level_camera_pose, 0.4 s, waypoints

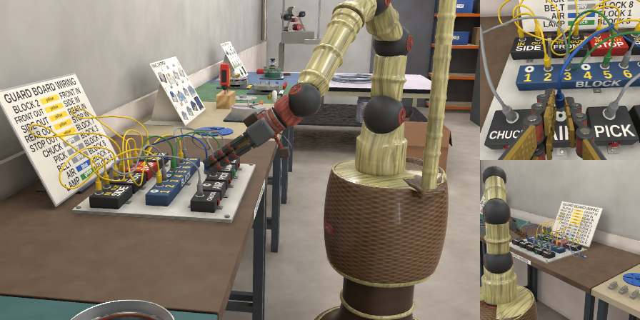R -64 361 1281, -79 60 12, 14 0 99, 12. Base. Camera 1322, 0 27 96, 100 -1 0
R484590570421560512514500599012 B500500500

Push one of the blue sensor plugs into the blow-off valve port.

R484593570421560512514500599000
